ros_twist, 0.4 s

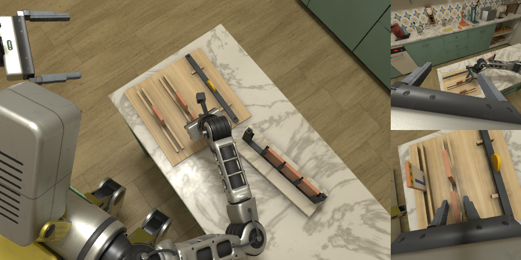R 478 -93 64, 20 46 -86, 91 -40 -1, 36. L 346 124 504, 72 -57 -40, -69 -66 -29, 110. Base. Camera 168 -296 1117, 26 17 -95, 54 -84 -1

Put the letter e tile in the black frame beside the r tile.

right_twist: {linear: {x: 0.000, y: 0.000, z: -0.003}, angular: {x: 0.01, y: -0.02, z: 0.00}}
right_gripper: {position: 0.000}
left_twist: {linear: {x: 0.000, y: 0.000, z: 0.000}, angular: {x: 0.00, y: 0.00, z: 0.00}}
left_gripper: {position: 0.110}
cmd_vel: {linear: {x: 0.000, y: 0.000}, angular: {z: 0.000}}
